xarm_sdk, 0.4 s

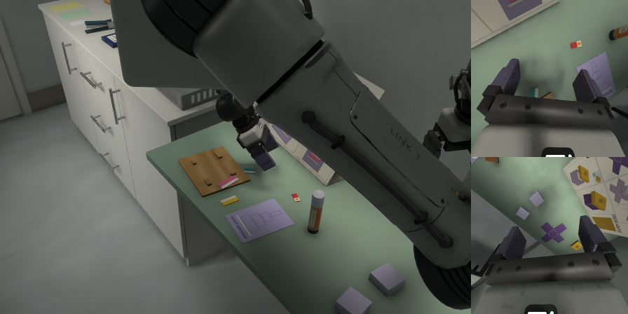R 445 -11 342, 3 15 -99, 99 16 5, 94. L 131 323 79, 58 -17 -79, -11 -98 13, 94. Base. Camera 82 -643 825, -4 79 -62, 100 5 0
right.set_servo_cartesian([444.9, -11.4, 341.9, 177.1, -8.1, 99.6])
right.set_gripper_position(850)
left.set_servo_cartesian([131.4, 322.8, 78.7, 170.6, -36.5, -1.0])
left.set_gripper_position(850)
base.move(0.0, 0.0, 0.0)

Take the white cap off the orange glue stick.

right.set_servo_cartesian([445.0, -11.3, 342.4, 177.1, -8.1, 99.6])
left.set_servo_cartesian([88.4, 341.0, 60.1, 179.4, -31.3, -2.4])
base.move(-0.1, 0.2, 0.0)
